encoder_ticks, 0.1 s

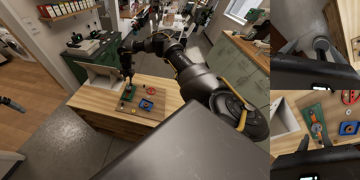R joints 95 30 -113 72 -72 10 9, 615 -314 177, 1 0 -100, -83 -56 0, 42. L joints 119 36 -113 94 -84 22 144, 548 315 359, 0 0 -100, 0 -100 0, 110. Torso joints 872. Head -35 49. Camera 113 -44 715, 54 -37 -76, -57 -82 0
3128,2384,767,2862,1230,2164,2151,42,3397,2463,765,3114,1096,2302,3685,110,872,1655,2610

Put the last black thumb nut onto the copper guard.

3167,2375,727,3001,1267,2159,2183,42,3403,2461,766,3112,1091,2307,3683,110,869,1655,2611
